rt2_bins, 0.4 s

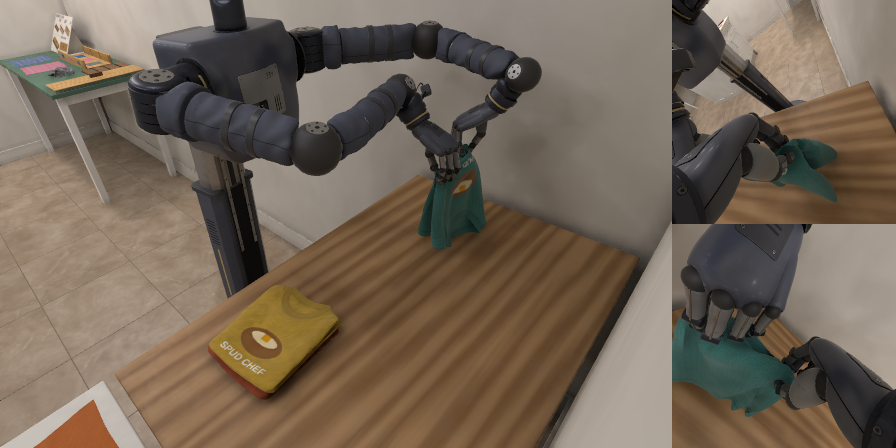R 498 181 1019, 4 0 -100, 100 0 4, 7, tips 17 41 122, 21 64 125, 4 63 124, -12 59 122, -28 61 109. L 516 310 1032, 7 2 -100, 97 23 7, 0, tips 19 -46 122, 22 -63 127, 4 -57 125, -13 -51 122, -27 -53 109. Base. Camera 810 -652 1509, -49 64 -59, 81 58 -5

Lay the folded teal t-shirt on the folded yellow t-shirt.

0 132 115 149 128 124 149 255 128 128 128 128 128 128 128 128 128 128 128 128 128 128 128 122 114 148 128 124 145 255 128 128 128 128 128 128 128 128 128 128 128 128 128 128 128 128 128 128
